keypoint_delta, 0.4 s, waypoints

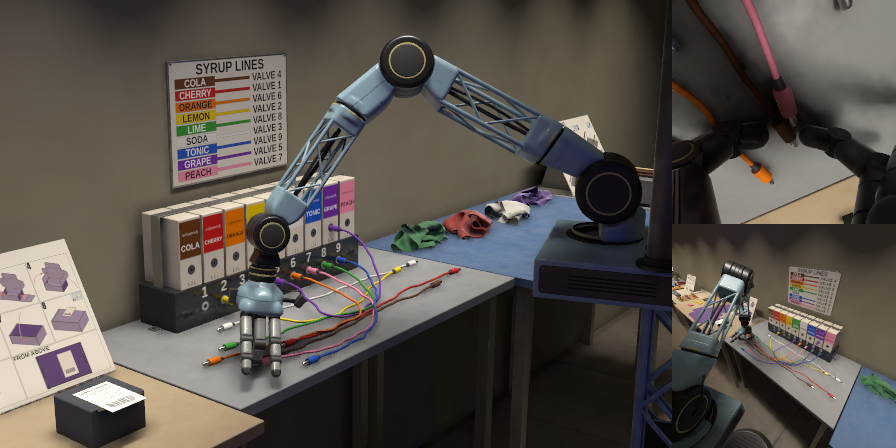R -182 770 1888, -13 98 -16, 24 -13 -96, 29, tips 0 -27 157, 30 125 157, 0 25 160, -30 125 157. Base. Camera 781, 0 24 97, 100 0 0

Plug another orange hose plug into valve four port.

R500502500499501504501499496t500500500i500500500m500500500r500500500
